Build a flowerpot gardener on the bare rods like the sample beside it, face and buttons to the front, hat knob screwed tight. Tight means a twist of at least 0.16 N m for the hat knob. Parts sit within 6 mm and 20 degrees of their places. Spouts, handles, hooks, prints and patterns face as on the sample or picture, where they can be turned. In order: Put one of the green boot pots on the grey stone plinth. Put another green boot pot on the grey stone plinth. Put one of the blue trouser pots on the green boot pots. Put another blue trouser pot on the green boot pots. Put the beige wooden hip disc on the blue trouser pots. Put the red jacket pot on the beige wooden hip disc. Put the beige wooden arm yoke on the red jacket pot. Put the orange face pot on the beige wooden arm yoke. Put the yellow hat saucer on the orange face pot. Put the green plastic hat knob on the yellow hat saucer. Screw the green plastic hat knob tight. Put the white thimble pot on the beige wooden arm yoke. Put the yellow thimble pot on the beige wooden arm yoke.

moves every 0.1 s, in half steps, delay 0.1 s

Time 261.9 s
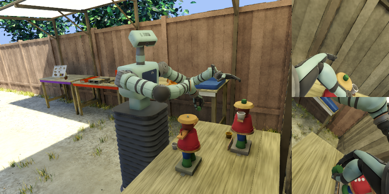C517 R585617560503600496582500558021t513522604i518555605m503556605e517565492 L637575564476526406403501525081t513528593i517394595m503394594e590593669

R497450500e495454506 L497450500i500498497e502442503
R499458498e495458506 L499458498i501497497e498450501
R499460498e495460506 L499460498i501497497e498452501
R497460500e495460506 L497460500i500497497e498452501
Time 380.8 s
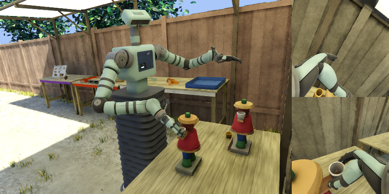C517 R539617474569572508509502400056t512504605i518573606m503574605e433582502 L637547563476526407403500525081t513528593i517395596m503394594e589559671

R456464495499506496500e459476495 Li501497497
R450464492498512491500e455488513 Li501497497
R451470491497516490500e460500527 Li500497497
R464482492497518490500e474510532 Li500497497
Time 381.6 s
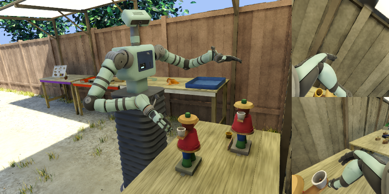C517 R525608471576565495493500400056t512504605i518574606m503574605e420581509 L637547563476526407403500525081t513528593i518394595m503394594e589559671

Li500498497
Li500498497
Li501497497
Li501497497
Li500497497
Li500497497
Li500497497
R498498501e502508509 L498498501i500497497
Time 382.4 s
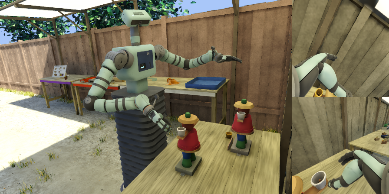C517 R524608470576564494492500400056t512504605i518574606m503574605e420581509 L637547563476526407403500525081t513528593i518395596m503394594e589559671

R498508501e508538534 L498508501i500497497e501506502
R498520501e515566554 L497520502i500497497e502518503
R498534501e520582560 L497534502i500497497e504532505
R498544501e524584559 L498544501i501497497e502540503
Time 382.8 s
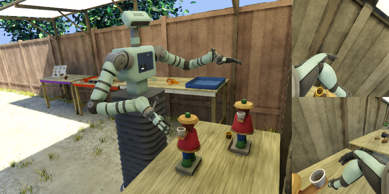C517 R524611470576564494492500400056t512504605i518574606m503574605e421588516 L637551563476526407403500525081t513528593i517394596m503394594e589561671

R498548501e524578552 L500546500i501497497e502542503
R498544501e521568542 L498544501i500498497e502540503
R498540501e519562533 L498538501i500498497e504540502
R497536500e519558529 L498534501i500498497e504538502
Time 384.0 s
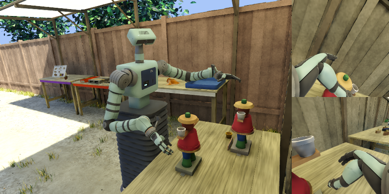C517 R524640470576565494492500400056t512504605i518574606m503574605e434628539 L637580563476526407403500525081t513528593i518394596m503394594e592587673

R498508501499500498500e528534524 Li500497497e507516502
Re520512517 Li500497497
Li500497497
Li500498497
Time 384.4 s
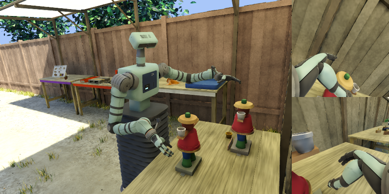C517 R524642470576564493492500400056t512504605i518574606m503574605e439636544 L638581564476526407403500525081t513528593i518394595m503394594e593591674

Li500498497
L497500500i500498497
R500500500 Li501497497
Li501497497
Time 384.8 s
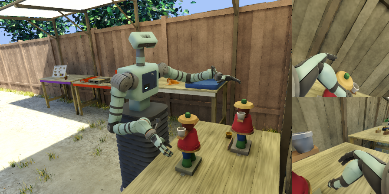C517 R524642470576564493492500400056t512504605i518574606m503574605e439636544 L637581564476526407403500525081t513528593i517395596m503394594e593591674

Li500497497
Li500497497
Li500497497
Li500497497
L497500500t500498501i500503501m500501501
L498506501502498499500t500493505i500522510m500507506
L497516502502496499500t500488507i500526509m500511508
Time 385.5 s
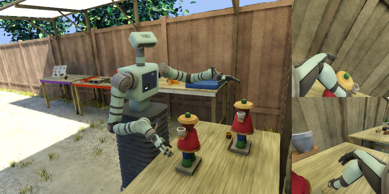C517 R524642470576564493492500400056t512504605i518574606m503574605e439636544 L637581564476526407403500525081t513527593i517396596m503394594e593591674

L496534505504492499500m500512508
L496550508508488497500t500493504i500511500m500513506
L496568508510482497500t500496503i500502500m500513504
L497584510512478499500t500496503i500502500m500512502
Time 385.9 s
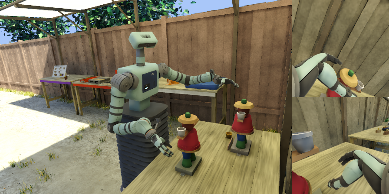C517 R524642470576564493492500400056t512504605i518574606m503574605e439636544 L637591565483531406402501518081t513515601i517423605m504409604e588600673

L496592511513478498500t500494503m500511501
L497596512514476499500t500489503m500505500
L497598512514476499500t500487502m500504500
L496598511514476499500t500493501m500504500
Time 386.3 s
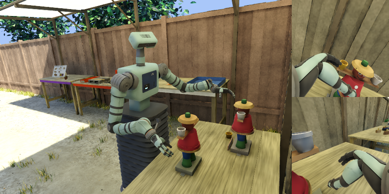C517 R524642470576564493492500400056t512504605i518574606m503574605e439636544 L637610567498539408400500503074t513509604i517424606m504421606e580612670

L496598511516476501500t500496500
L496598511514474502500t500497500e441550467
L496600511514474502500e443546463
L497598512515476504500t500497500
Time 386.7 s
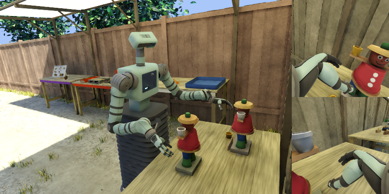C517 R524642470576564493492500400056t512504605i518574606m503574605e439635544 L638635570516549414402500482062t513499605i517424606m504424606e563628662

L498596511515476504500t500499500i500502500m500501499
L497592510514476502500t500501500i501500500
L497580510512480503500t500500499
L498564507510484503500t500494500i500503500m500502500e476510468
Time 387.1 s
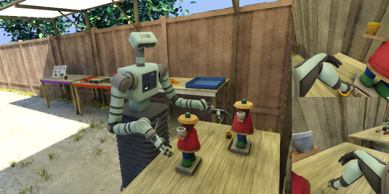C517 R524642470576564493492500400056t512504605i518574606m503574605e439636544 L638655572527558423406500467060t513498605i517425606m504425605e555633654

L498546507507488502500t500498500i499500500m500499501
L499528506504492502500i500499500
L498512504m500499500
L498502501
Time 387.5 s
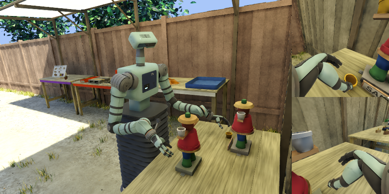C517 R524642470576564493492500400056t512504605i518574606m503574605e439635544 L638666574533562429409500458058t513495605i517426606m504425606e551635648

hold
hold
hold
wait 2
L500494503
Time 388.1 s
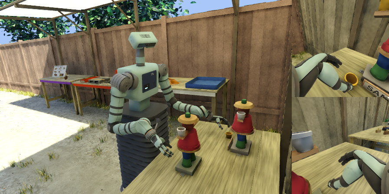C517 R524642470576564493492500400056t512504605i518574606m503574605e439636544 L638667574533562429409500458058t513496605i518425606m504425605e550635648

hold
L500496503500498500500
hold
hold
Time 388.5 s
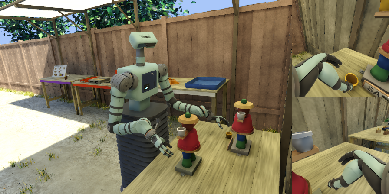C517 R524642470576564493492500400056t512504605i518574606m503574605e439636544 L638667574533562429410500457058t513496605i518425606m504425605e550635648

L502504496
L504512489
L507522480
L508530474e522494476
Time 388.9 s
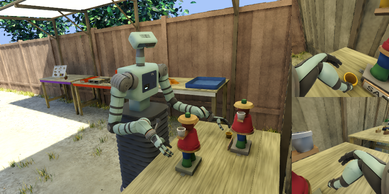C517 R524642470576564493492500400056t512504605i518574606m503574605e439636544 L639669572533562429410500457058t513496605i518425606m504425605e551635646

L509534476e529490479
L510534480e522492476
L506528485
L501518492
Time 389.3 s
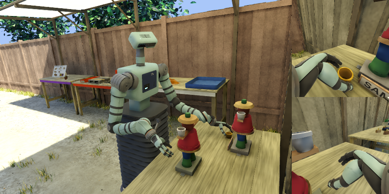C517 R524642470576564493492500400056t512504605i518574606m503574605e439635544 L641677567534562429410500457058t513496605i518425606m504425605e556633640

L499506496
hold
hold
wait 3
L498498501
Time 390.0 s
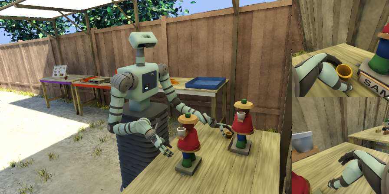C517 R524642470576564493492500400056t512504605i518574606m503574605e439636544 L641679566533562429410500457058t513496605i518425606m504425605e556633638

hold
L498498501
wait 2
Lt500499500i500502500m500503500
Lt500496500i500504500m500505500
Lm500505500
Li500504500m500505500
